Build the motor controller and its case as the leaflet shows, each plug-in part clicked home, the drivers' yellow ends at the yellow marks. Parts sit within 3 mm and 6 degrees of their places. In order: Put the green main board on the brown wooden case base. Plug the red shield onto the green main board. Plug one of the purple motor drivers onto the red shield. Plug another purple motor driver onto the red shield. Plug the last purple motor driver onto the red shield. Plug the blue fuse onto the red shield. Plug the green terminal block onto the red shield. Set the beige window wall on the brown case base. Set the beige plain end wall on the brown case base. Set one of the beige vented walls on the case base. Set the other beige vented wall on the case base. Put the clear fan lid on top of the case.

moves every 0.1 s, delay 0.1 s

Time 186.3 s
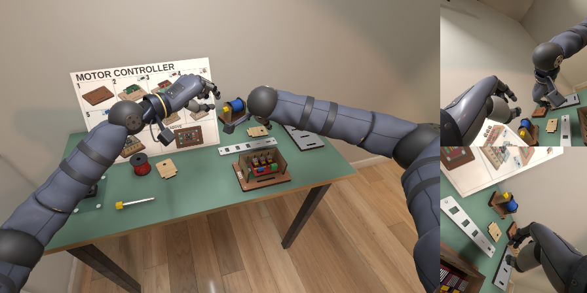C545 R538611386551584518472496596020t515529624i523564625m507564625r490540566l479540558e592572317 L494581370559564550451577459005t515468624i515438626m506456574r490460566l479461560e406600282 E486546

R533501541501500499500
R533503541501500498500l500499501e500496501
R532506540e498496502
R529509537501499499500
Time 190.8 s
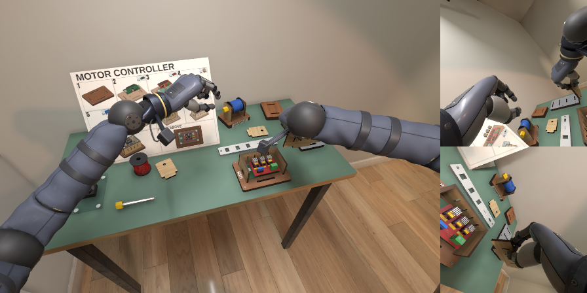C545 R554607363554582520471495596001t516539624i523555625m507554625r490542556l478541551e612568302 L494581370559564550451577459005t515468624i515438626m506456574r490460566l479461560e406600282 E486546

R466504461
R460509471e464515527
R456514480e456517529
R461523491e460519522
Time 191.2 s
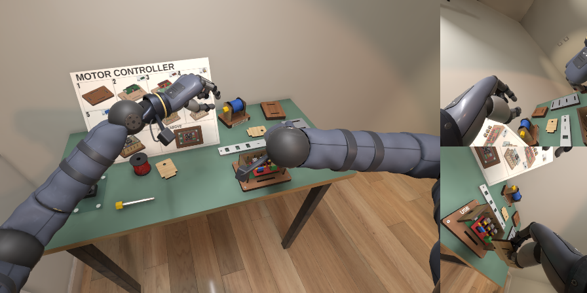C545 R540609347554582520471495596001t516539624i523555625m507554625r490542556l478541551e602573310 L494581370558564550451577459005t515468624i515438626m506456574r490460566l479461560e406600282 E486546

R471529499e470519512
R485528501e484514504
R496522500
R500513499
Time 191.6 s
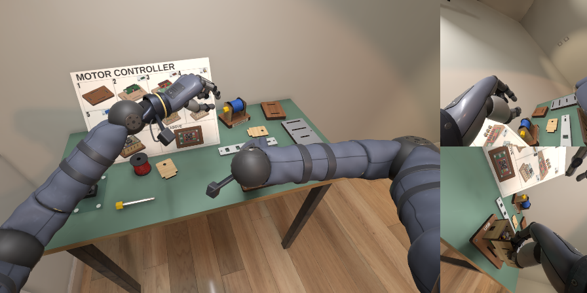C545 R528619345554582519472496596001t516539624i523555625m507554625r490542556l478541551e589581316 L494581370559564550451577459005t515468624i515438626m506456574r490460566l479461560e406600281 E486546

hold
hold
hold
hold
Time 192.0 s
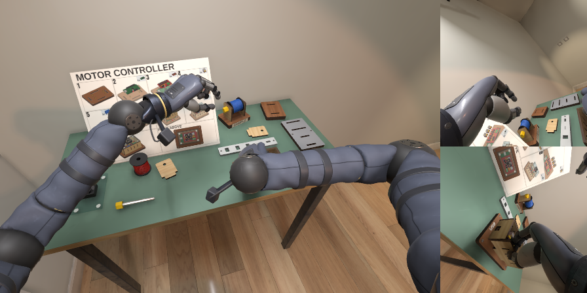C545 R527624345554582519472496596001t516539624i523555625m507554625r490542556l478541551e589582316 L494581370559564550451577459005t515468624i515438626m506456574r490460566l479461560e406600282 E486546

hold
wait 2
R499500501500498499500
R499501503500496498500
R499502502
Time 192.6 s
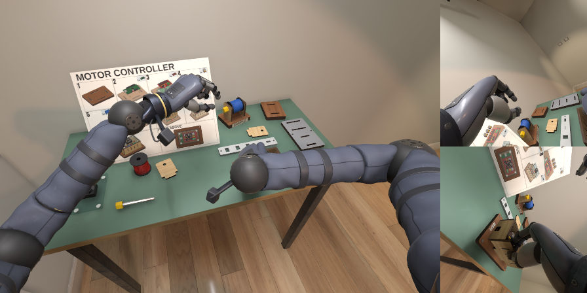C545 R527624345554581520470496595001t516539624i523555625m507554625r490542556l478541551e589582316 L494581370559564550451577459005t515468624i515438626m506456574r490460566l479461560e406600282 E486546

R500503501
R500504500
R500504500
hold
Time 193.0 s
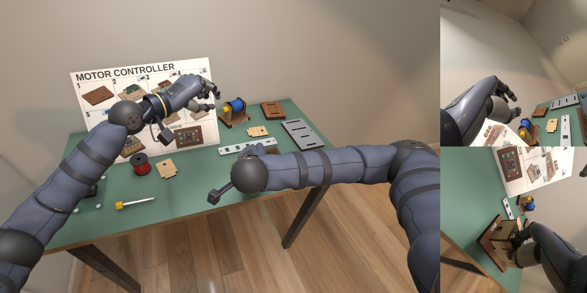C545 R527625346555581521468497595001t515539624i523555625m507554625r490542556l478541551e589582316 L494581370559564550451577459005t515468624i515438626m506456574r490460566l479461560e406600282 E486546

R500501500
Ri499493497m498491495r500501500l500501500
hold
hold
R500501500
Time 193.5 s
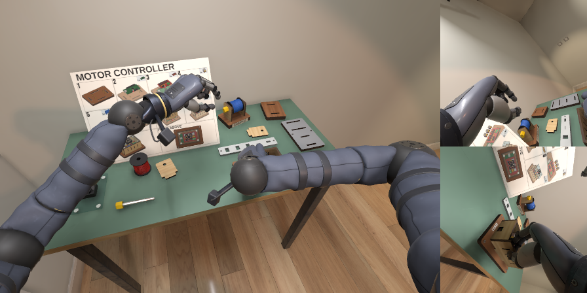C545 R527626346555581521468497595001t515538624i523555625m506554625r490543556l478542551e589582316 L494581370559564550451577459005t515468624i515438626m506456574r490460566l479461560e406600282 E486546

R500503500
R500504500
R500504500t501511496i499495498m500494497
Rt500504499i500498500m500498499
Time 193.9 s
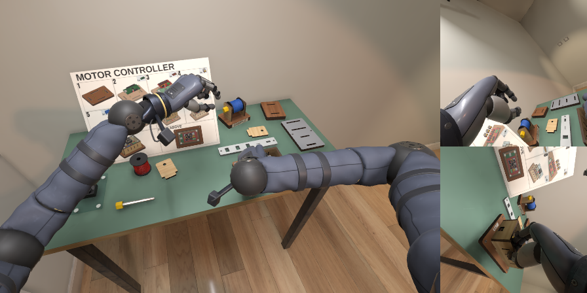C545 R527627346555581521468497595001t515538624i523555625m505554625r490543556l478542551e589583315 L494581370559564550451577459005t515468624i515438626m506456574r490460566l479461560e406600282 E486546

R500500500t500499500i500501500m500501500
R500499500t500498500i500502500m500502500
Rt500497500i500503500m500503500
Rt500497500i500503500m500503500
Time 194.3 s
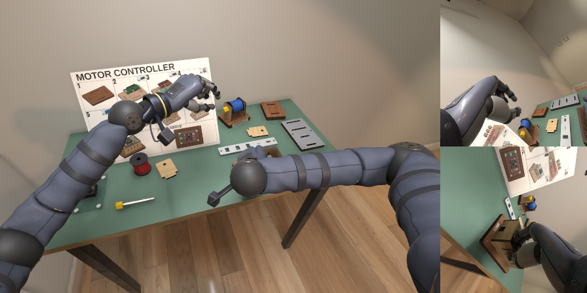C545 R527627346555581521468497595004t515536624i523556625m505556625r490543556l478542551e589583315 L494581370559564550451577459005t515468624i515438626m506456574r490460566l479461560e406600282 E486546

hold
Ri500502500m500503500r500500503l500499501
R500498500t500499500i500502500m501502500r500500504l501498505 L498500499t500504500i499497500
R501490500m501502500r500496505l500498503 L487501494499499501500t500512500i499488500
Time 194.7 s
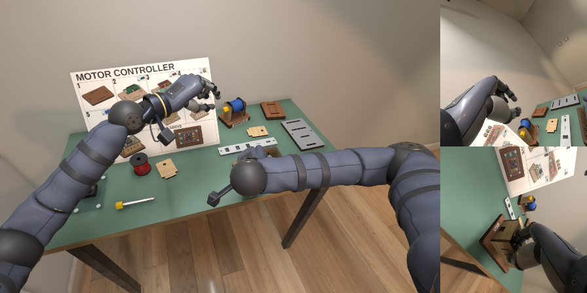C545 R527627346555581521468497595010t515534624i523559625m505559625r490543556l478542551e589583315 L494581370559564550451577459005t515468624i515438626m506456574r490460566l479461560e406600282 E486546

R503480500501500501500r500498506l501498506 L473502489498497503500t501520500i500480500
R512478502505501504500r500500503 L462503485497493506500t500517500
R524480506509502508500r500501503 L458504483496489509500
R533486508512503510500r500500502l500500502 L462505483495487511500
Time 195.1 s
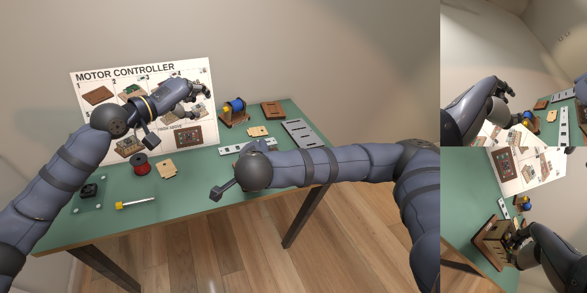C545 R530620346553582524469493595012t515533624i523561625m506561625r490541563l479539557e593580314 L483582366553568551450573454031t515484625i515421626m506456574r490460566l479461560e399600276 E486546

R536492508514503511500e542488469 L466506486494486512500t500501500
R535496508514503511500l500500501e540486467 L468507488494486512500
R534497509513503512500r500499501 L469507488494486512500
R534499509513503512500 L471508489494486512500
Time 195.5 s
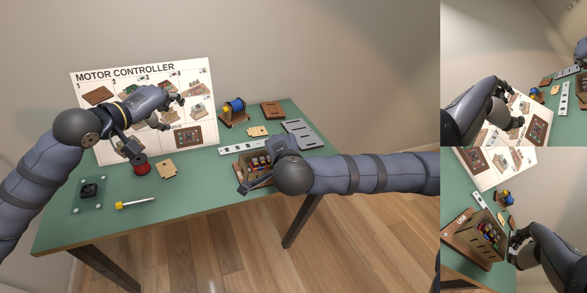C545 R543616350541583538476470592013t515533624i523561625m506561625r490541565l478539559e610575302 L466585359529579554449560439036t515488625i515418626m506456574r490460566l479461560e390600269 E486546

R535500508514503511500 L473508490495487511500
R535502508514503511500 L475509490495487512500
R534502509514503511500 L475509490494486512500
R534504509513504511500 L476509491494486512500
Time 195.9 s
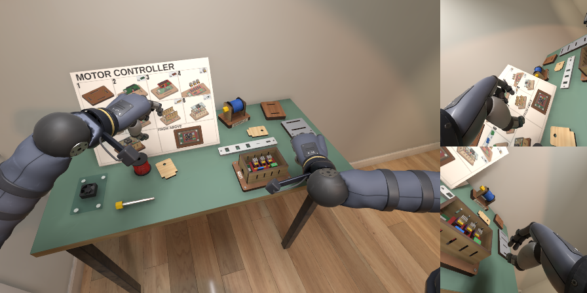C545 R558616355529580553487448585013t515533624i523561625m506561625r490540566l478539559e623569286 L453589355504586551454547424036t515488625i515418626m506456574r490460566l479461560e386598267 E486546

R535506509513504512500 L477510492494487512500
R534508509514503512500 L477511492494487512500
R533511508513503511500 L478512492494486512500
R527515507511503509500 L478512492494486512500
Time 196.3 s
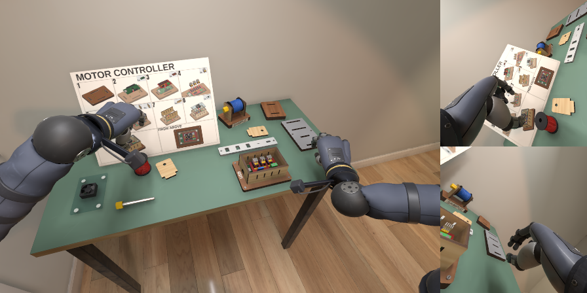C545 R573618359518571568502431572013t515533624i523561625m506561625r490540566l478539559e628564276 L442594351479589541464532412036t515488625i515418626m506456574r490460566l479461560e385596267 E486546

R520517506508502507500 L478512493494486511500
R510511503504501504500 L478514493494486511500
R503503501 L478514493494486512500
L479515493495487512500
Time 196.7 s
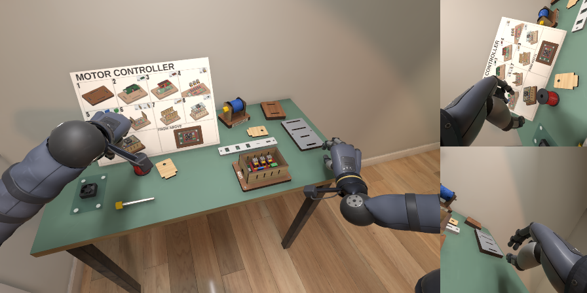C545 R582624362513564575511423563013t515533624i523561625m506561625r490540566l478539559e628565275 L431599347457586527480520404036t515488625i515418626m506456574r490460566l479461560e386595269 E486546

L479516493495487512500
R500500500 L479519494494486512500
L479520494494486512500
L479523494494486512500
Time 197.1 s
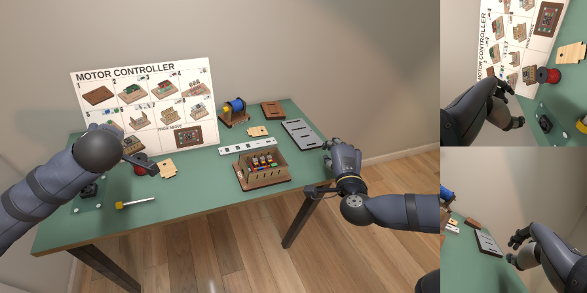C545 R582623362513564575512423563013t515533624i523561625m506561625r490540566l478539559e628565275 L422605344440579512495511401036t515488625i515418626m506456574r490460566l479461560e388595271 E486546

L480527494495487511500
L481533495495488510500e505506500
L483537495495489509500e506508499
L490534497497493506500e506510497
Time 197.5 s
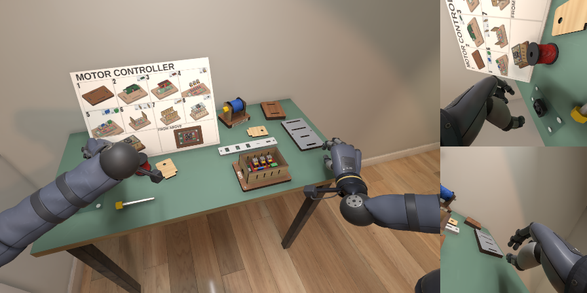C545 R582624362513564575512423563013t515533624i523561625m506561625r490540566l478539559e628565275 L411618340426566489516503401036t515488625i515418626m506456574r490460566l479461560e390597271 E486546

L497527498e504509496
L499514499500500501500
hold
hold
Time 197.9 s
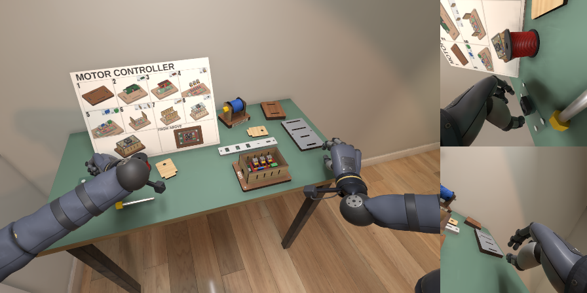C545 R582624362513564575512424563013t515533624i523561625m506561625r490540566l478539559e628565275 L408629339423562483523501403036t515488625i515418626m506456574r490460566l479461560e391601270 E486546

hold
hold
L494507499
L487515497
L485516496
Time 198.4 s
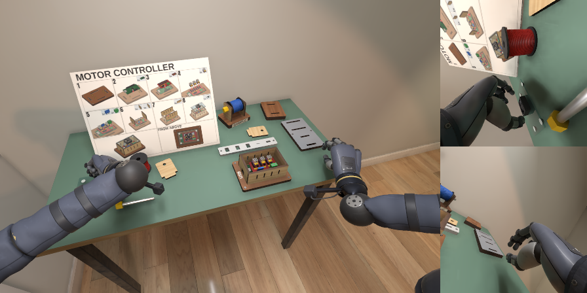C545 R582624362513564575512423563013t515533624i523561625m506561625r490540566l478539559e628565275 L407631338423562483522501403036t515488625i515418626m506456574r490460566l479461560e391601269 E486546

L487512496t500496500i500504500
L492506498t500495500
L496502499i500505500
L499501500t500496500i500505500
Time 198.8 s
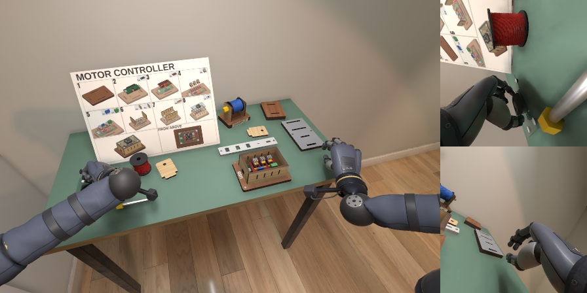C545 R582624362513564575512423563013t515533624i523561625m506561625r490540566l478539559e628565275 L402635337423562483522501403031t515485625i515422626m506456574r490460566l479461560e388602265 E486546

Lt500496500i500506500
L500500500t500496500i500506500
Lt500496500i500506500
Lt500495500i500503500
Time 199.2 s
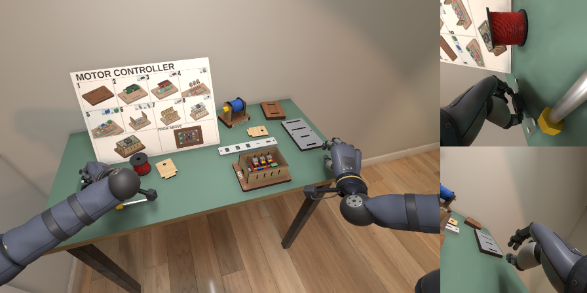C545 R582624362513564575512423563013t515533624i523561625m506561625r490540566l478539559e628565275 L402636337423562483522501403024t515481625i515427626m506456574r490460566l479461560e388602264 E486546

Lt500497499i500505499
Lt501490498i501511497m500500498r500500498l500500498
Lt501484496i502517495m500500497r500500497
Lt501482496i502517495m500500497l501500497
Lt501481496i502517496m500500497r500500497
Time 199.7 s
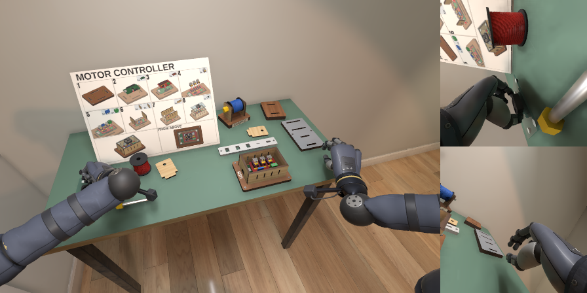C545 R582624362513564575512423563013t515533624i523561625m506561625r490540566l478539559e628565275 L402636337423562483522501403021t515480624i515430625m506456572r490460564l479461558e388602264 E486546

L500498500t501482496m500500497r500500497l501499497
L501489500500501500500m500500497r500500497
L503478500m500500497r500500497l500500498
L514469501501505500500m500500497r500500497l500500498
L527464503500509500500
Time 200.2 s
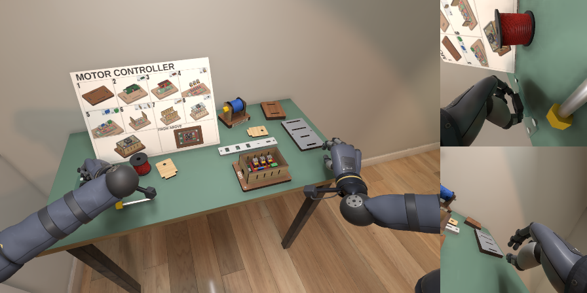C545 R582624362513564575512423563013t515533624i523561625m506561625r490540566l478539559e628565275 L402632337423562483522501402021t515479624i515430625m506456568r490460561l479460555e388601265 E486546

L539468504500513500500m500500497r500499497l500499498e508491518
L545475505500515500500e512492519
L549481505500516500500e516496519
L550485505500517500500m500499498r499499499l500499498e518498519
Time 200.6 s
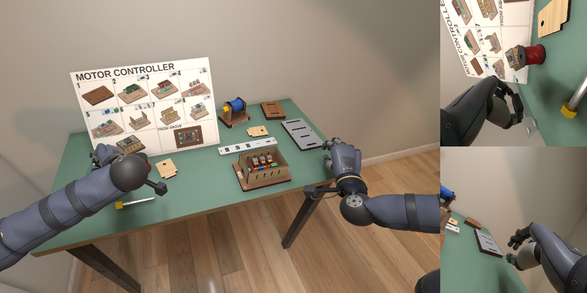C545 R582624362513564575512423563013t515533624i523561625m506561625r490540566l478539559e628565275 L418618339421562498503502400021t515479624i515430625m506456564r490459557l479459552e390597272 E486546

L550488505499517500500e520499518
L551489506500517500500e521498518
L551491506500518500500r500498499
L551493506500518500500
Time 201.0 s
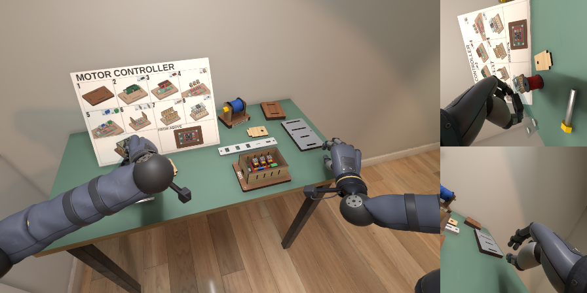C545 R582624362513564575512423563013t515533624i523561625m506561625r490540566l478539559e628565275 L440612343423561518478501403022t515479624i515430625m506455562r490458556l478458551e399597280 E486546

L551494506500518500500
L551495505500517500500
L551496505500517499500e522496514
L551497506500518499500
